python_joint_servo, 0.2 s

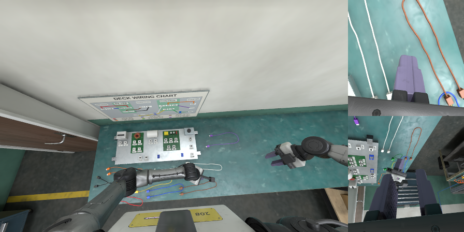R joints 11 104 -64 116 121 -48 54, 193 -484 344, -21 45 -87, -90 -43 0, 28. L joints 15 4 -90 86 36 -55 -39, 109 -168 109, -27 -47 -84, -87 50 0, 0. Torso joints 713. Base. Head -4 69. Camera 216 -3 956, 36 -2 -93, -6 -100 0
right.servo_j([0.194, 1.820, -1.117, 2.021, 2.117, -0.832, 0.944])
right.gripper.move(0.028)
left.servo_j([0.265, 0.077, -1.579, 1.510, 0.622, -0.957, -0.685])
left.gripper.move(0.000)
torso.move(0.713)
base.move(0.000, 0.000, 0.000)
head.move(-0.063, 1.201)

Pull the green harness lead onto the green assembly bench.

left.servo_j([0.270, 0.049, -1.571, 1.536, 0.626, -0.990, -0.663])
